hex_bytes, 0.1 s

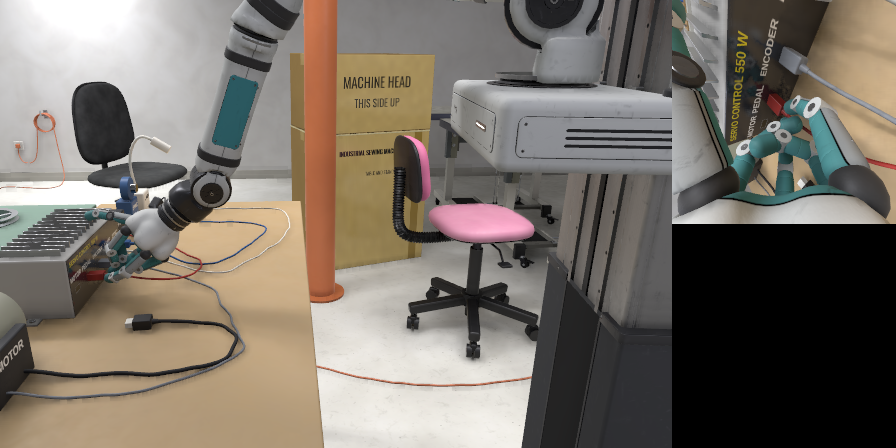R -414 397 898, -76 64 -7, 57 62 -54, 87, tips 0 -119 127, 12 -3 147, -13 -17 93, -6 13 147, 12 4 124. Camera 452, 0 32 95, 100 -1 0

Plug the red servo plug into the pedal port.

8088087F4800800800744800800800800800800800800800800800800800800800
